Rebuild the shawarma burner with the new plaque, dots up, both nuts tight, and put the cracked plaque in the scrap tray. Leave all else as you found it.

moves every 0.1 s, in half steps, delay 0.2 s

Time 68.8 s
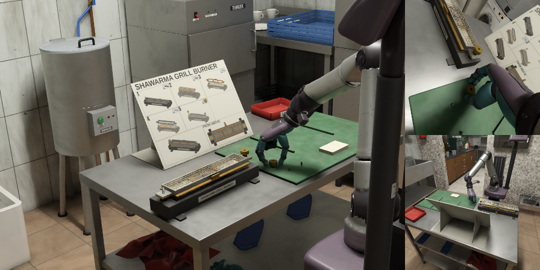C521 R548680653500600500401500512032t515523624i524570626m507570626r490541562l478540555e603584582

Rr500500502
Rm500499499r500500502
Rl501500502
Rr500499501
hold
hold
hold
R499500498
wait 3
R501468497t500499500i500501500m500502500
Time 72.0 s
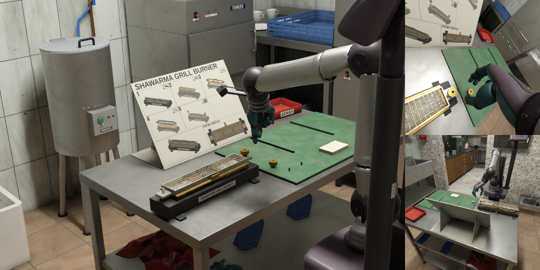C521 R533656647500600499526501597034t514523624i524571626m507571625r490540566l479540559e592578561

R477502489500592500500
R477504489500592500500e431534574
R477506489500590500500
R477512489499588498500
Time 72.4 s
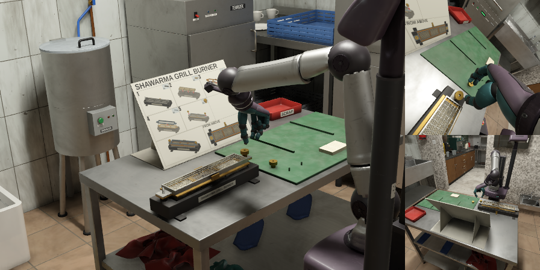C521 R529656646499600500568500573034t514523624i524571626m507571625r490540566l479540559e583581571

R479518490499582498500
R485518493497562499500
R492514495500538500500
hold
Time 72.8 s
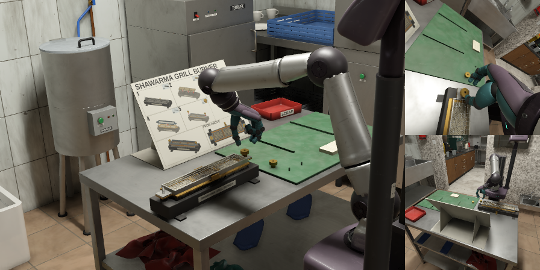C521 R526658645500600500594500535034t514523624i524571626m507571625r490540566l479540559e572587581

hold
hold
hold
hold
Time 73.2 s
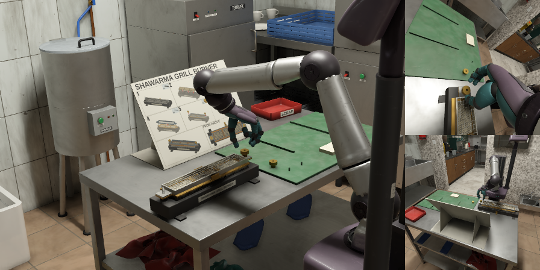C521 R525660644500600501597500524034t514523624i524571626m507571625r490540566l479540559e569590584

hold
hold
R504498501
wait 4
R502502499
R503504501
R503508501498500501500
R504512501
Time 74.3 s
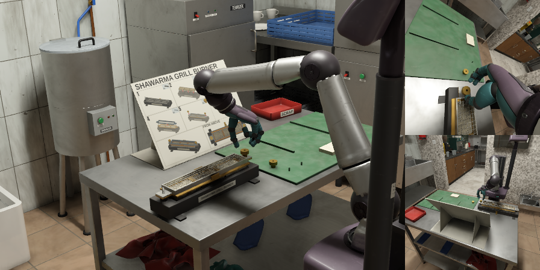C521 R525660644500600500597500524034t514523624i524571626m507571625r490540566l479540559e569590584

R504514499
R504514499
R502514499
R502514499t501501500i500498500
